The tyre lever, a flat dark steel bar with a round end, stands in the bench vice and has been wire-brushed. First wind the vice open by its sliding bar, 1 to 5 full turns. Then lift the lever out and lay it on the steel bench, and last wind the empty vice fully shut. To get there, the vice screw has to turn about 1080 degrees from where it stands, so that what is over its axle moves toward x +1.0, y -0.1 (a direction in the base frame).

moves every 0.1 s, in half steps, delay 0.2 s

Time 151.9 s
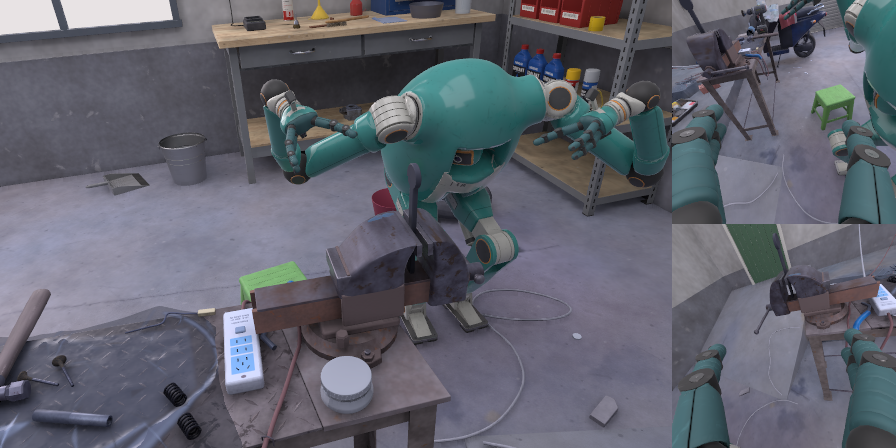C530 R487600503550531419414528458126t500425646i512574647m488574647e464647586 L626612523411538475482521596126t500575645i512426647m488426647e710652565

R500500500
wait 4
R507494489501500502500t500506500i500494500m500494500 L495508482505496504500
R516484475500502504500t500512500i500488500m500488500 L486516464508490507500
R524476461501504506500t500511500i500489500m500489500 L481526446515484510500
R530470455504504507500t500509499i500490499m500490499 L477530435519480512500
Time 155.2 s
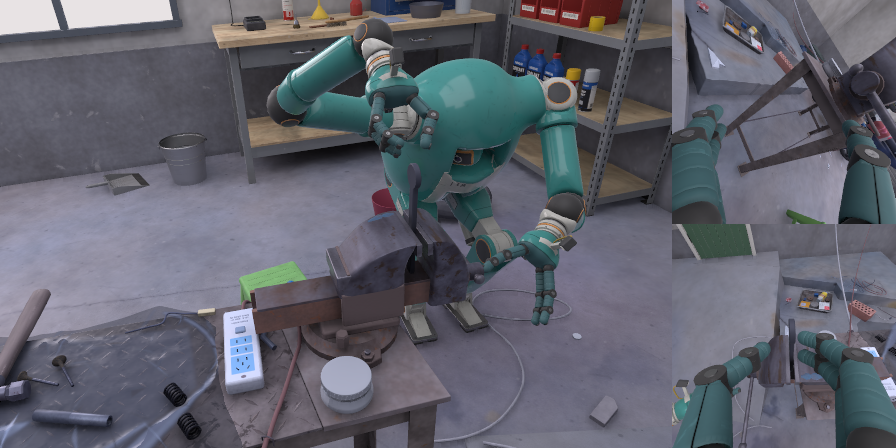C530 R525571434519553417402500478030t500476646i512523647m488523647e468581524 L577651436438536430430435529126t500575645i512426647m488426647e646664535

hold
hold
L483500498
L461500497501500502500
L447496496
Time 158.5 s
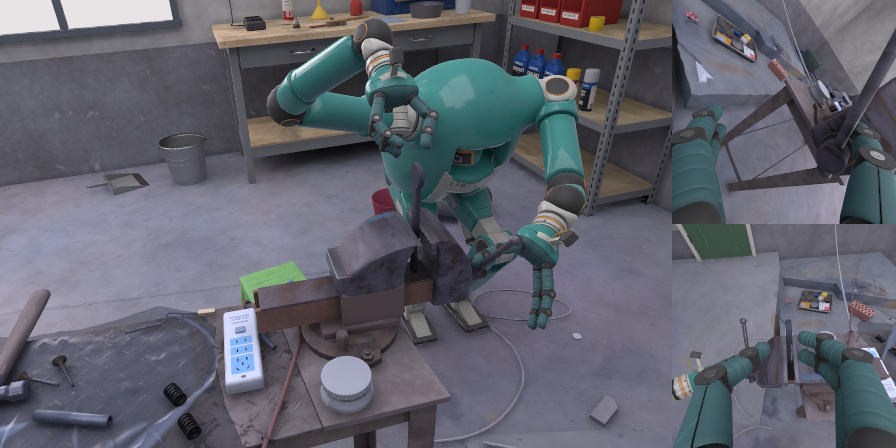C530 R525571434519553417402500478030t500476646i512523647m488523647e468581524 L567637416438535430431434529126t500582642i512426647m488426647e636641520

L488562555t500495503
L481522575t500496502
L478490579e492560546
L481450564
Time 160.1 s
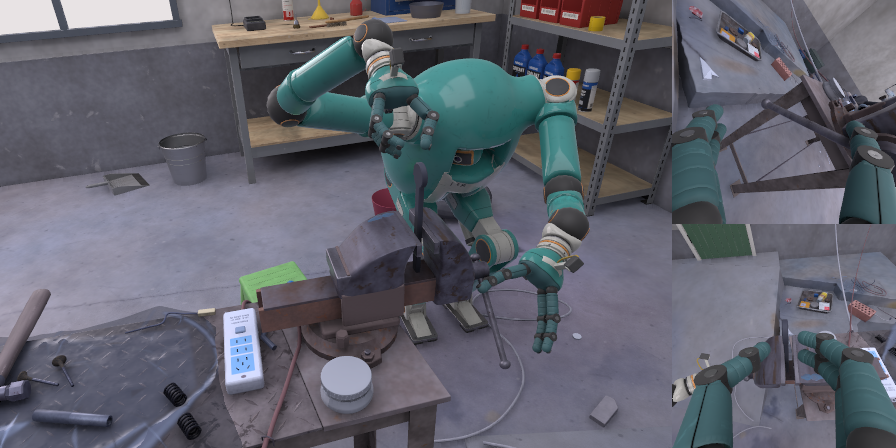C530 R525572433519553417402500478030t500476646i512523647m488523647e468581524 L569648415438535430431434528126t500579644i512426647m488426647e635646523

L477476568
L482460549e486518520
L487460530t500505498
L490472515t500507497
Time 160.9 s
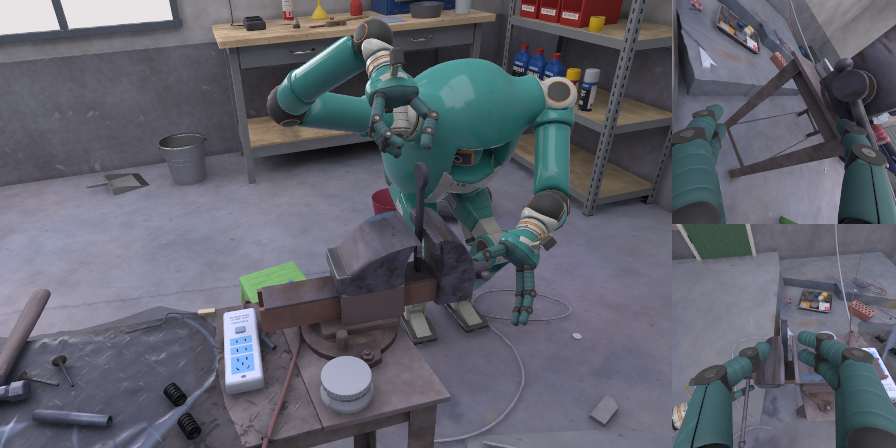C530 R525571433519553417402500478030t500476646i512523647m488523647e468581524 L566647433438535430431434528126t500570648i512426647m488426647e634660533

Lt500509496
L495490503500500500500t500508496
Lt500507496
R500500500
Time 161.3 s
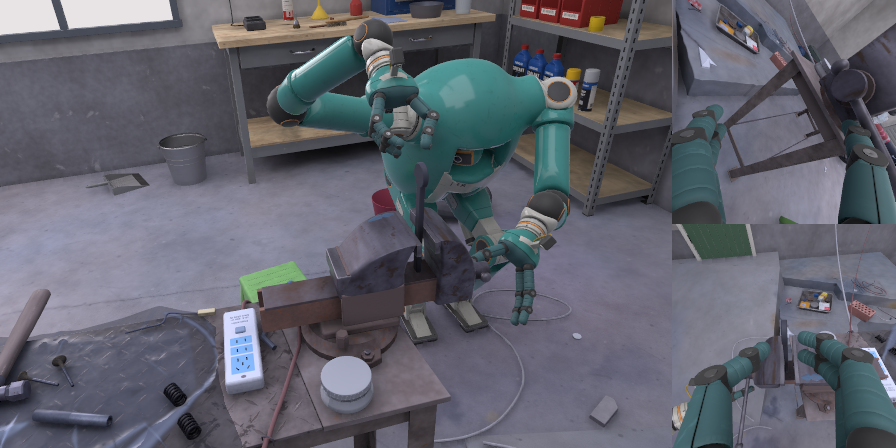C530 R525571433519553417402500478030t500476646i512523647m488523647e468581524 L566647433438535430431434528126t500575646i512426647m488426647e634660533

R502512487
R506526471
R509534460 Lt500505498
R510532457t500503500i500497500m500497500 Lt500504498
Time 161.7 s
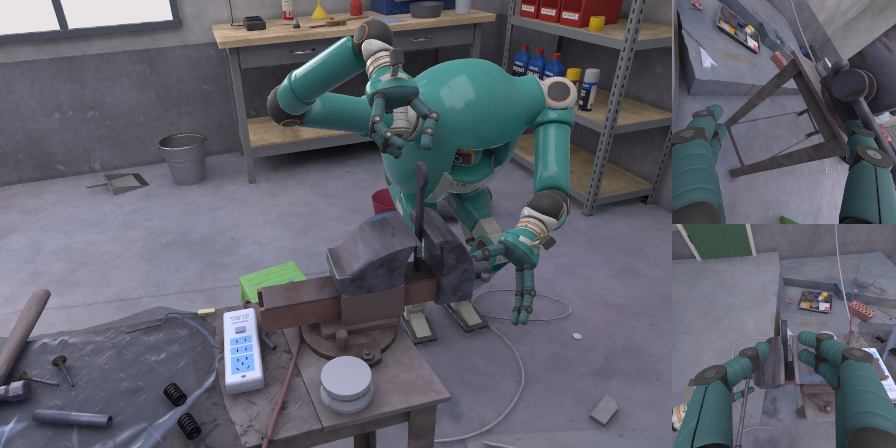C530 R525572432519553417402500478030t500476646i512523647m488523647e468581524 L566647433438536430430434528126t500577645i512426647m488426647e634660533

R507526464t500506500i500495500m500495500
R506520471500500500500i500495500m500495500 Lt500503498
R503512482t500506500i500495500m500495500
Rt500506500i500495500m500495500 L497490502t500503499
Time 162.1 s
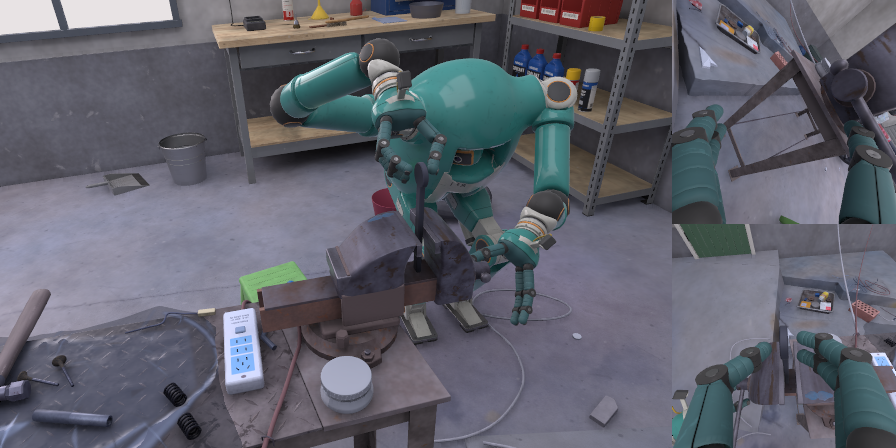C530 R527579424519553417402500478025t500479646i512521647m488521647e470580521 L566647433438535430430434528126t500577645i512426647m488426647e634660533

Rt500506500i500495500m500495500
Rt500506500i500495500m500495500
Rt500506500i500495500m500495500
Rt500506500i500495500m500495500
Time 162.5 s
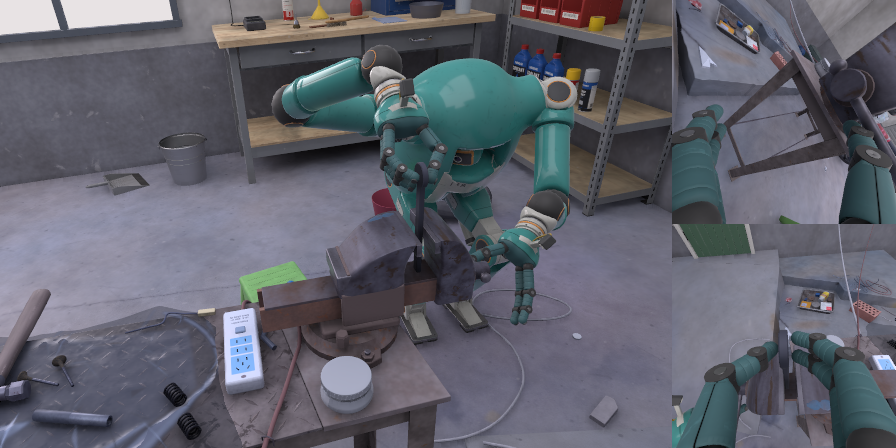C530 R527581421518553417402500478014t500485646i512516647m488516647e471580520 L566647433438535430430434528126t500576645i512426647m488426647e634660533

Rt500503499i500498499m500498499
Rt500511494i500491496m500491496
Rt500520489i500485493m500485493
R498484501t500524486i500481491m500481491 L504494502
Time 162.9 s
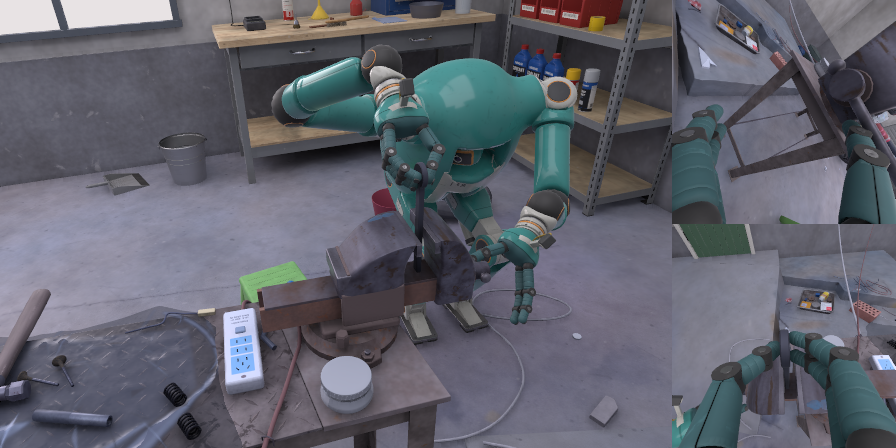C530 R527580421519553417402500478006t500489647i512512647m488512647e471580520 L566647433438535430430434528126t500575646i512426647m488426647e634660533

R498466501 L512496505t500503498
R498442501m500481491 L523498508
R498424501 L531502510
R498408501 L537500509
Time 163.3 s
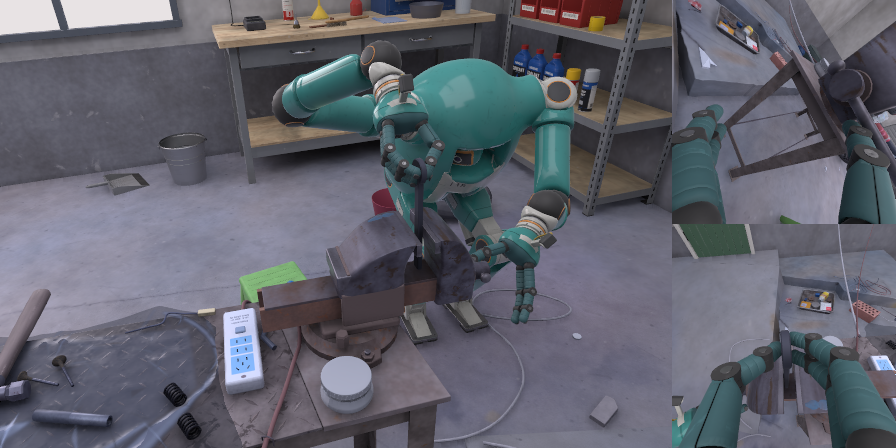C530 R527579421518553417402500478003t500491645i512511646m488512646e472579520 L566647433438535430430434528126t500575645i512426647m488426647e635661534

R496396500e541470474 L539496508500500500500t500500501
R481398499e542472476 L533486506t500498501
R460412498 L524472502t500497502
R429438497498502501500 L513464499
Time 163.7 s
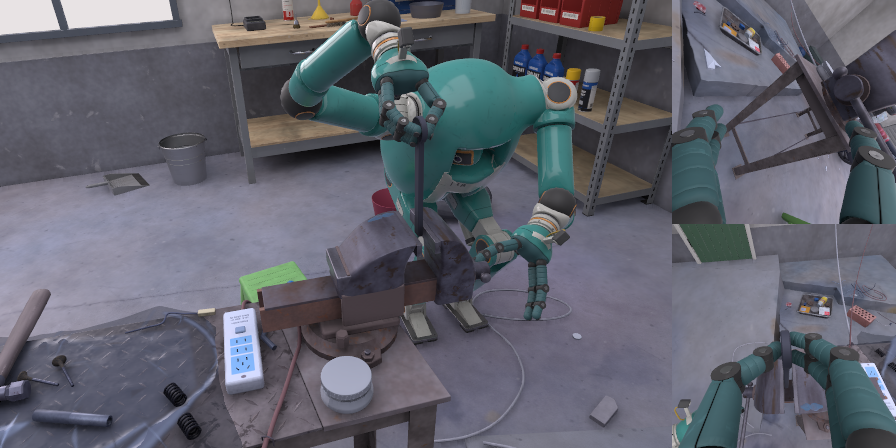C530 R526559421519553417402500478003t500491645i512511646m488512646e478574516 L574646435438535429430434528126t500578644i512426647m488426647e640663535

R407466495499502503500 L502460496
R393492494500504504500 L490464494
R391504495 L479468491
R393514499499502505500 L470478492
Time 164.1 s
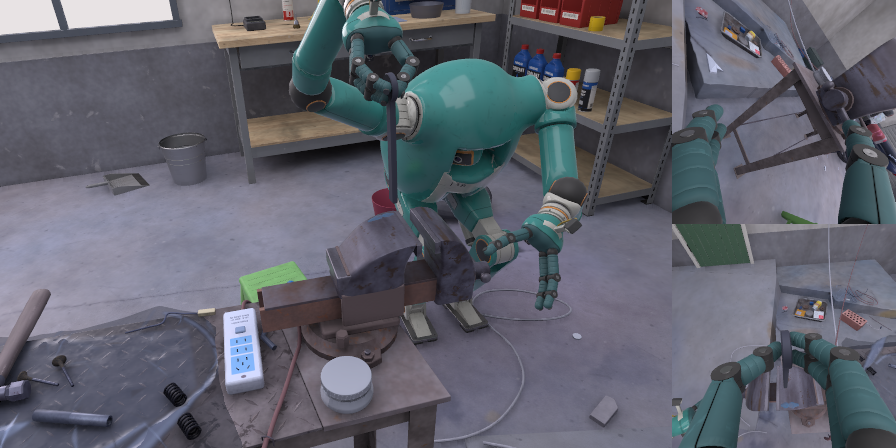C530 R512546421518554418402499478003t500491645i512511646m488511646e482570515 L577640435438535430430434528126t500575646i512426647m488426647e642661532

R396522499498504508500 L464488493e473482493
R399532500498506508500 L464494493e472486495
R401540504498506508500 L467498494e477490497
R403548504499504510500 L474502494e483492498
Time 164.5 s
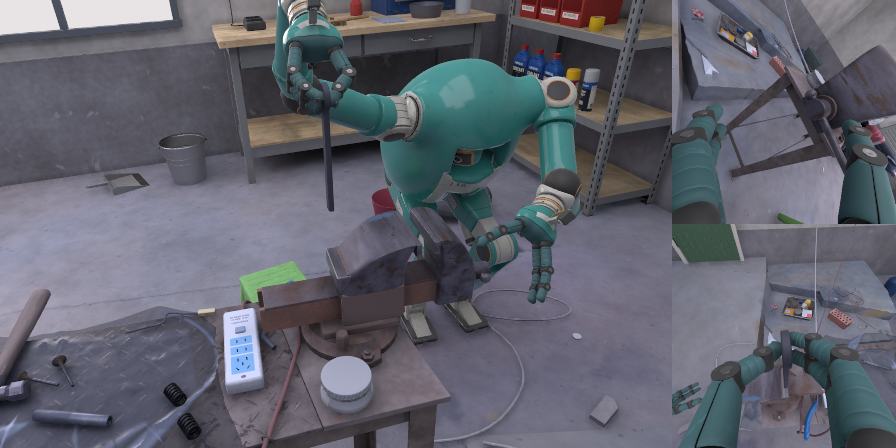C530 R489549420514554417402496481003t500491645i512511646m488511646e476573518 L571635434438535430430434528126t500575646i512426647m488426647e638656529

R408552504500504512500 L482500497
R412558504499506514500 L490500499
R414560503499506514500
R415562500499504514500
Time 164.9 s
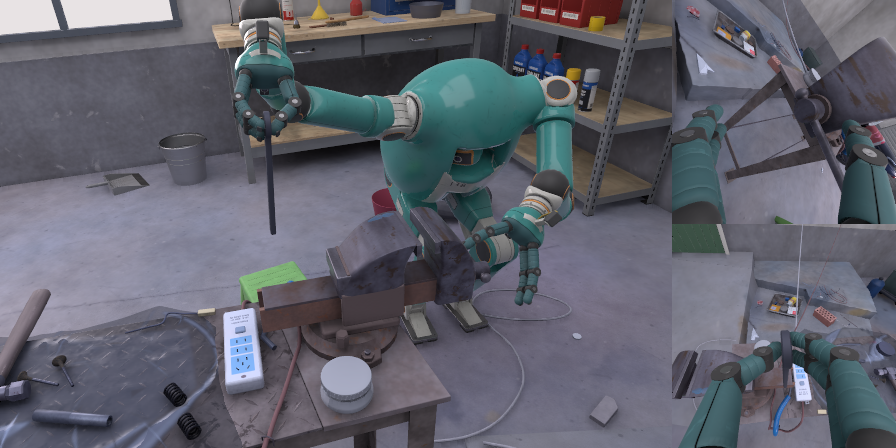C530 R471558420508554416402490483003t500491645i512511646m488511646e469579524 L566634432438535430430434528126t500575646i512426647m488426647e634654529

R416564497498504517500
R415562493497504518500
R416562490497504520500e487510517
R416562486498502522500e494502510
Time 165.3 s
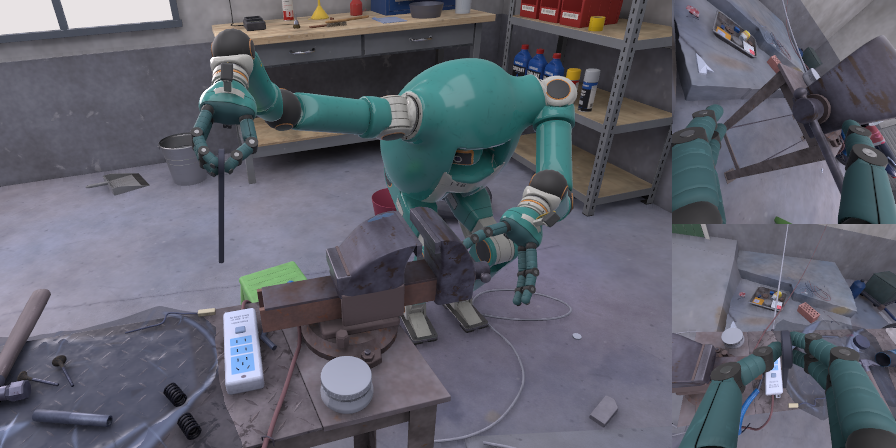C530 R452571421500554416403479487003t500491645i512511646m488511646e463585529 L565634432438535430430434528126t500575646i512426647m488426647e634654529

R418562485498502522500
R418564482499500523500
R420566481500498525500
R432560481499498523500
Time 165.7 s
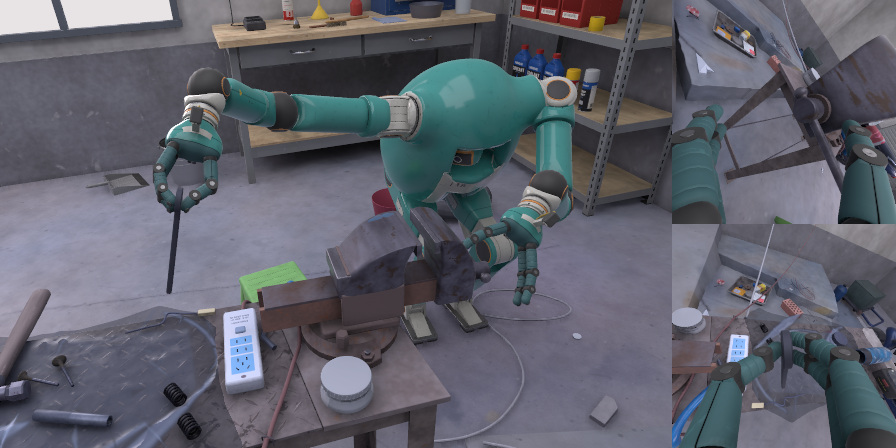C530 R431587418489551415408463490003t500491645i512512646m488511646e461587532 L565635432438535430430434528126t500575646i512426647m488426647e634654528

R447550484499498519500
R455546486501498518500
R465536490502498515500
R480522493501498511500t500521488i500480491
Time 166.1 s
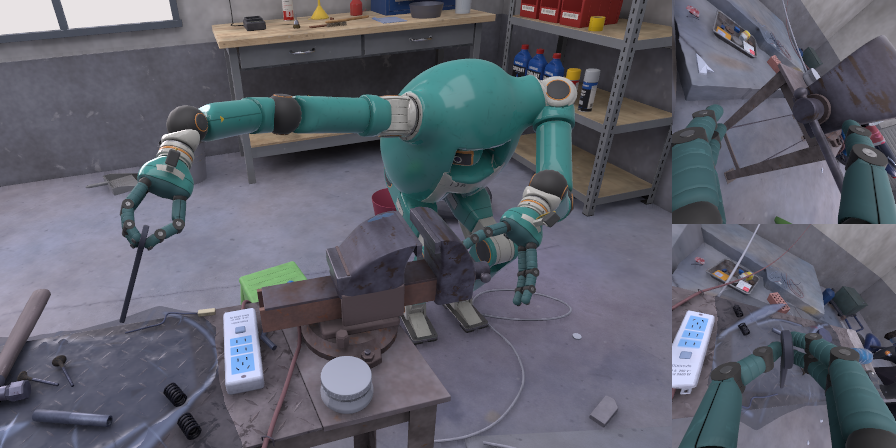C530 R416600414482549415415448488003t500491645i512512646m488511646e464587527 L565634432438535430430434528126t500575646i512426647m488426647e634654528

R493512495500498509500
R496512498500498509500
R495514499502498508500
R495512499502498508500
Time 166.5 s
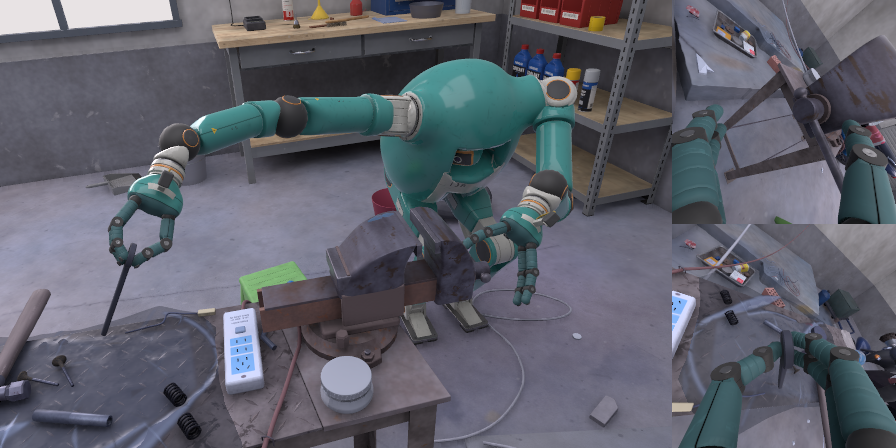C530 R411606412479548415420441487003t500491645i512512647m488511646e468587522 L565634432438535430430434528126t500575646i512426647m488426647e634654528

R496512498502498508500
R498512497502496508500
R497512495502496508500
R496514498501498506500
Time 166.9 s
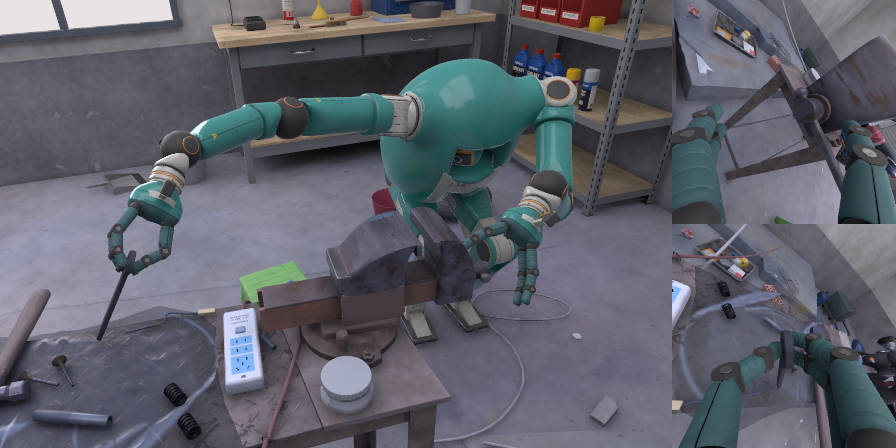C530 R410609412478548415424437484003t500491645i512512647m488511646e468587521 L565634432438535430430434528126t500575646i512426647m488426647e634654528

R498520501502498512500
R512528500507492524500
R525532500512488533500
R530532499514486533500e487496521
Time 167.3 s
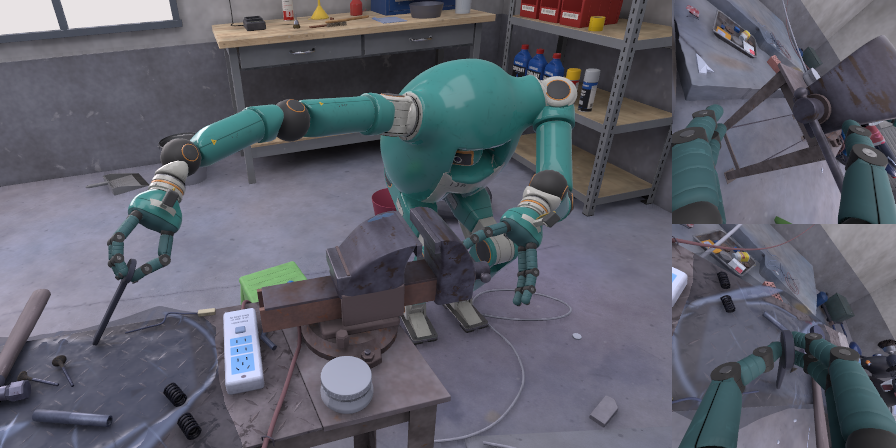C530 R409613412476548415429432482003t500491645i512512647m488511646e468588520 L565635432438535430430434528126t500575646i512426647m488426647e634654528

R526532501516486532500e494494513
R524534502520486530500
R522532502521486529500
R519530501523486528500
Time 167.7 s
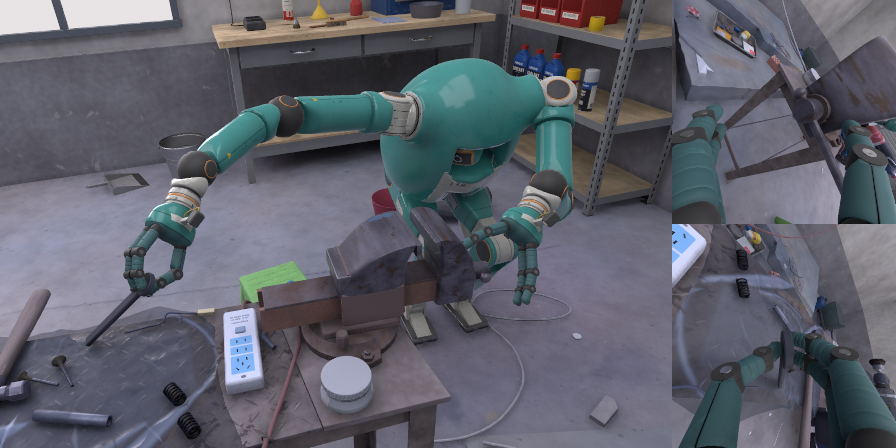C530 R414620411473551418448421468003t500491645i512512647m488511646e465587525 L565634432438535430430434528126t500575646i512426647m488426647e634654529

R516532500525488527500
R515532498525490527500
R513532499527492526500
R512530500528492525500
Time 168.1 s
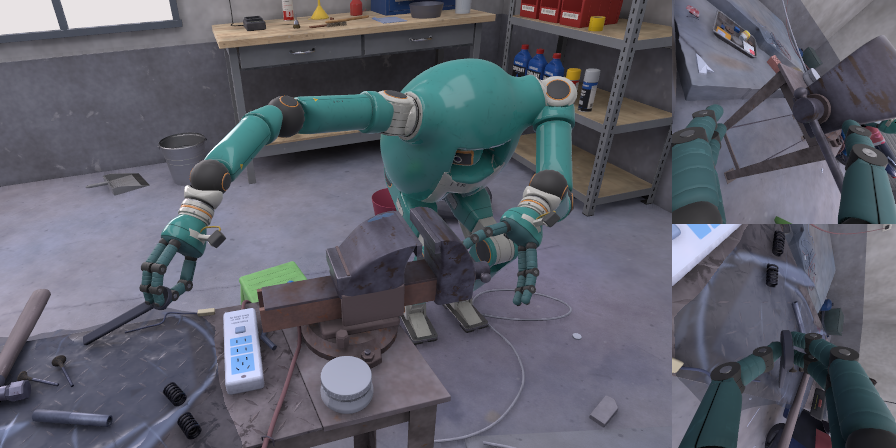C530 R418626412470557423467418452003t500491645i512512647m488511646e466588524 L565634432438535430430434528126t500575646i512426647m488426647e634654528

R511530499527492524500
R508530498529494523500
R504526500528496521500
R506520499522498518500
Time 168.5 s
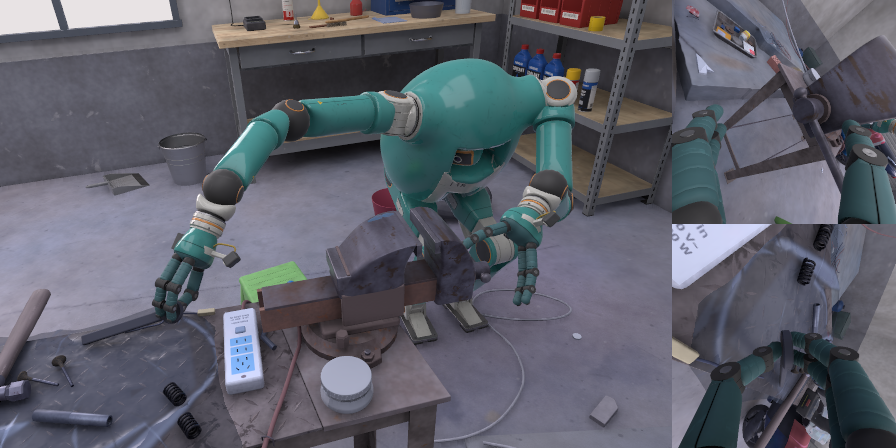C530 R421634412463565433486425435003t500491645i512512647m488511646e469589519 L565634432438535430430434528126t500575646i512426647m488426647e634654528

R504516500518498515500
R504516500517500513500
R504514502513500511500t500521489i500480490
R504506502508500507500
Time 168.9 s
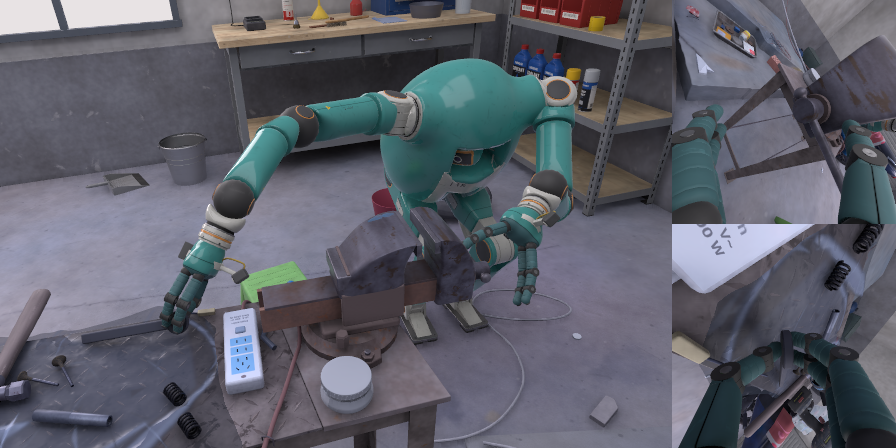C530 R422640411455571446499438421003t500491645i512512647m488511646e475590513 L565634432438535430430434528126t500575646i512426647m488426647e634654528

hold
R500498500
hold
hold
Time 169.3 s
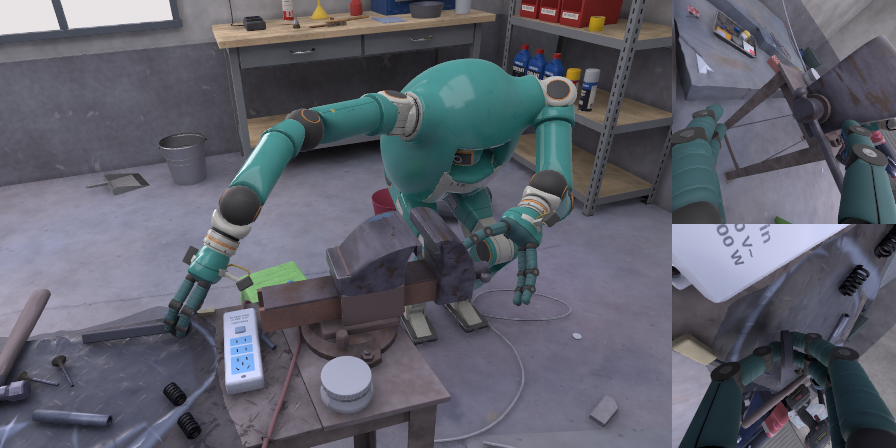C530 R422642412451572451501444417003t500491645i512511646m488511646e477591510 L565634432438535430430434528126t500575646i512426647m488426647e634654528

hold
R500500500
R500504500
R499508498
R499510498
R500512500
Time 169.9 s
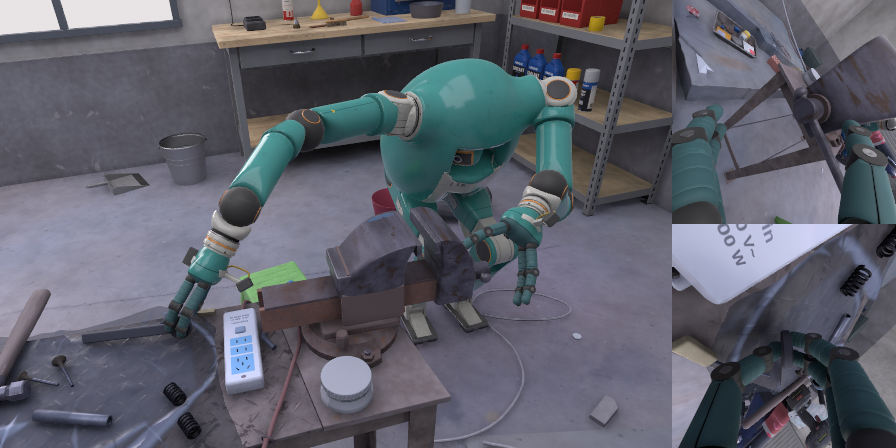C530 R422642412451572451501444417003t500491645i512511646m488511646e477591510 L565634432438535430430434528126t500575646i512426647m488426647e634654528

R500512500e500510500
R500510500e498512501
R500498500t500523487i500481492e500498500
R500498500
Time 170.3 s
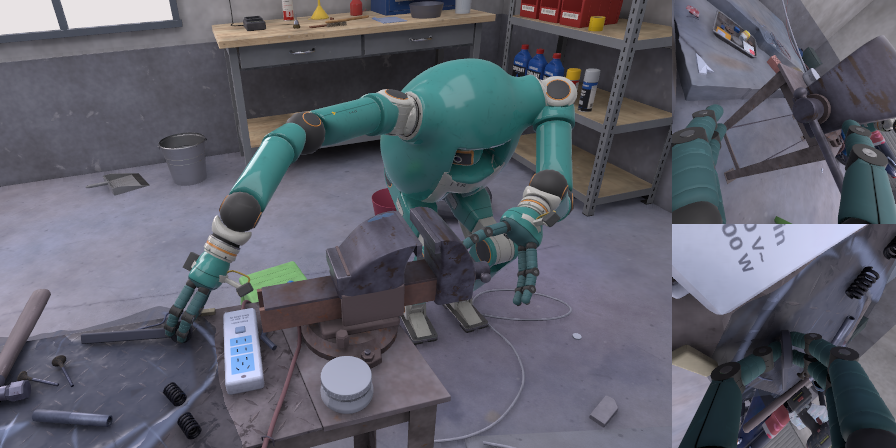C530 R422645412451572450502444417003t500491645i512511646m488511646e477593510 L565634432438535430430434528126t500575646i512426647m488426647e634654528

hold
hold
hold
hold
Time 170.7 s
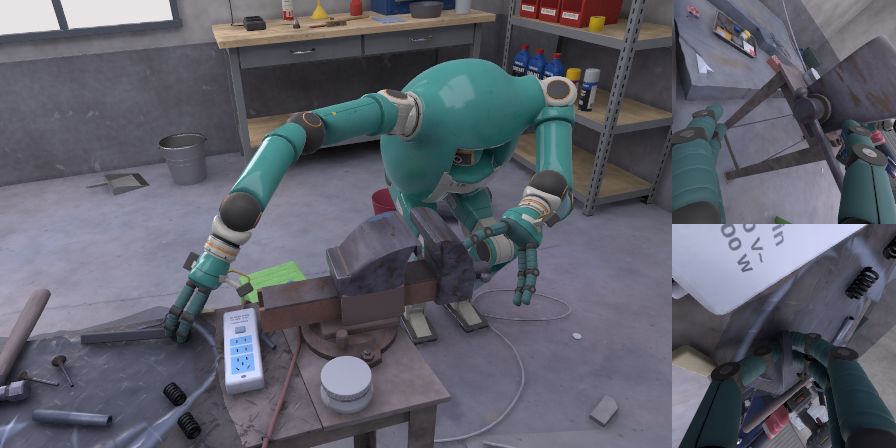C530 R422644412451572451502444417003t500491645i512511647m488511646e478593509 L565634432438535430430434528126t500575646i512426647m488426647e634654528

R501496502t500520489i500484492m500484493
R501494502t500509496i500493497m500493497
R500492500t500499500i500501500m500501500
R501492502t500498500i500502500m500502500
R503490501t500497500i500503500m500503500
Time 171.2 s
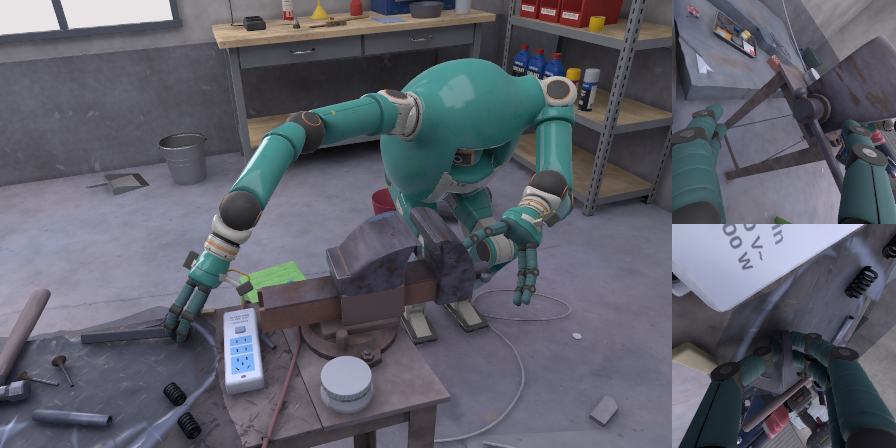C530 R422644412451572451502444417004t500491645i512512647m488512647e477592510 L565634432438535430430434528126t500575646i512426647m488426647e634654528

R504488502t500497499i500504500m500504500
R505484504499500498500t500489499i500509500m500510500
R505478509498502497500t500487499i500509500e490480515 Le500500500
R511468512497504490500i500506500
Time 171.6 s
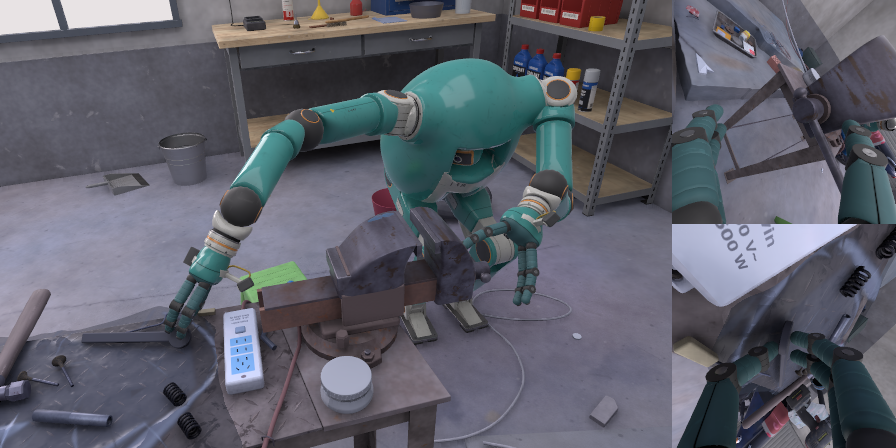C530 R423642412451572451501444417013t500485646i512516647m488515647e477591510 L565634432438535430430434528126t500575646i512426647m488426647e634654528

R516456516495506487500t500496500
R520440523494508481500t500500501
R524432526492510477500t500502501
R515454519493508483500
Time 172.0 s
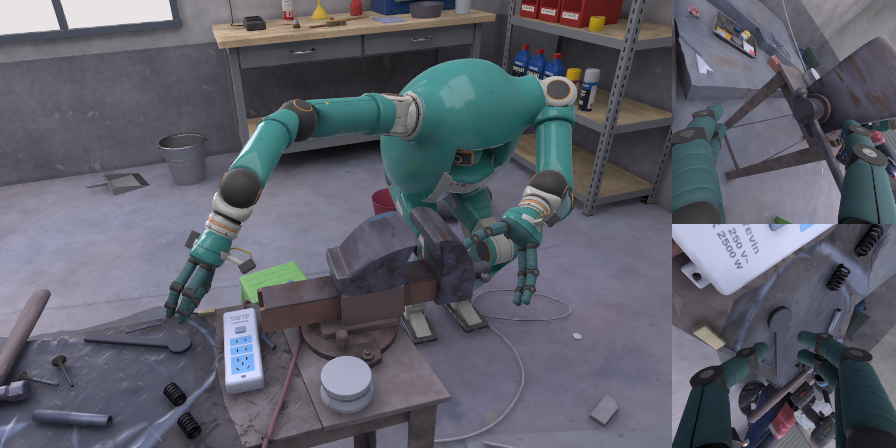C530 R425634415455574450494442419031t500474645i512523647m488523647e473587515 L565634432438535430430434528126t500575646i512426647m488426647e634654529

Rt500501500
R500500500
hold
R503498501t500496500i500504500m500504500 L501502502
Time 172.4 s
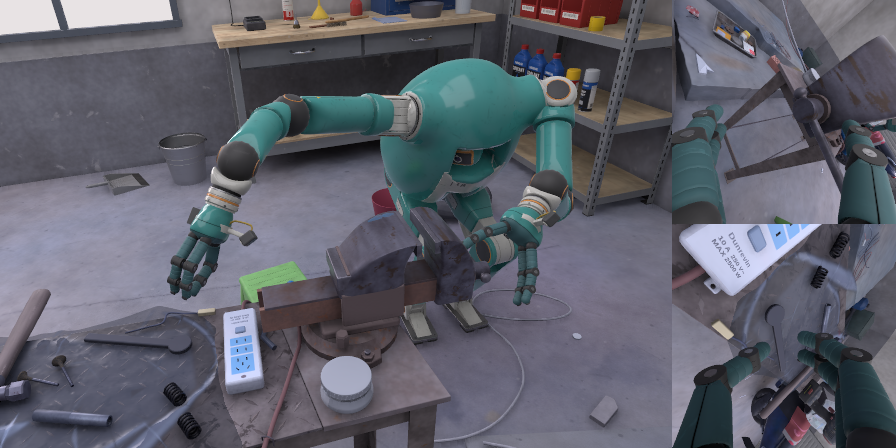C530 R428627418460576449485439422030t500476646i512523647m488523647e469586521 L565634432438535430430434528126t500575646i512426647m488426647e634654529

R506484506502500499500t500493500i500507500m500507500 L500522504
R511468515501500497500t500497500i500503500m500503500 L501544506
R520454523500502496500t500493500i500507500m500507500 L502560496
R527446531501504495500t500497500i500503500m500503500 L505564481
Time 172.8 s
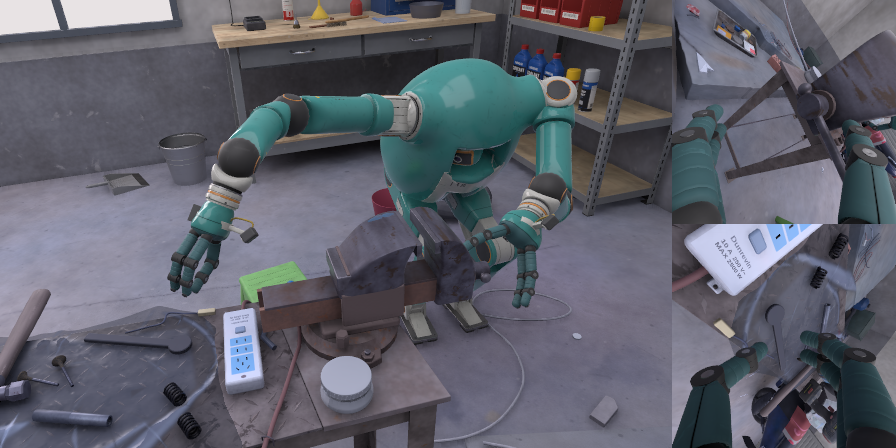C530 R429624419461577449485440422038t500472646i512527647m488527647e469586521 L565638433438535430430434528126t500575646i512426647m488426647e634655529

R535442537501504495500t500491500i500509500m500509500 L509564456
R541442543501502495500t500497500i500503500m500503500 L514548437
R541444548501504495500t500491500i500509500m500509500 L517514426t500498500
R544446549503504494500t500497500i500503500m500503500 L517482426t500496501
